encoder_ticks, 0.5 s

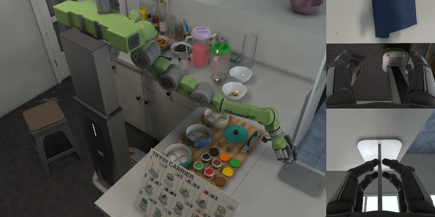R joints 74 51 7 32 154 64 87, 261 -923 85, 5 -60 -80, 100 7 0, 6, tips 18 -11 147, 18 11 147, -18 11 147, -18 -12 147. L joints 10 -26 93 50 69 -158 149, 459 263 151, 0 0 -100, 0 -100 0, 126, tips 18 74 147, 18 -74 147, -18 -74 147, -18 74 147. Torso joints 697. Base. Camera -800 -1130 1253, 54 52 -66, 66 -75 -5
2886,2629,2130,2417,3799,2778,3042,6,18,-11,147,18,11,147,-18,11,147,-18,-12,147,2162,1751,3101,2618,2832,248,3742,126,18,74,147,18,-74,147,-18,-74,147,-18,74,147,697,0,0,2048

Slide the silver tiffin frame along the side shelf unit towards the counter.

2900,2522,2205,2509,3790,2848,2997,0,18,-1,144,18,-1,143,-18,-2,143,-18,1,143,2163,1750,3102,2619,2833,248,3741,126,18,74,147,18,-74,147,-18,-74,147,-18,74,147,697,0,0,2048
